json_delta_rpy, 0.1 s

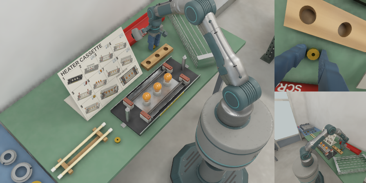R 656 -103 19, 0 12 -99, -1 99 12, 35. Base. Camera -171 858 1347, 41 -41 -82, -72 -69 -2

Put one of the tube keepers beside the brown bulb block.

{"arm": {"position": {"x": -0.6, "y": -0.4, "z": 10.9}}}
